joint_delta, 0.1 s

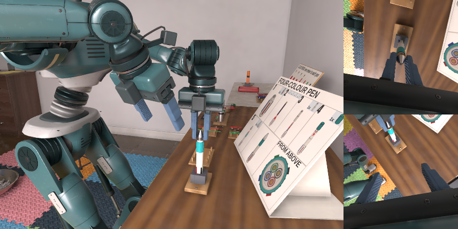R joints 95 81 -94 120 -74 64 150, 409 -267 233, 22 46 -86, 91 -42 0, 80. L joints 72 -11 -72 63 -116 101 158, 461 -112 148, -1 3 -100, 100 -1 -1, 18. Torso joints 389. Base. Camera 569 -702 377, -29 91 -28, 95 30 -1

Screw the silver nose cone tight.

L507506488505514490390496
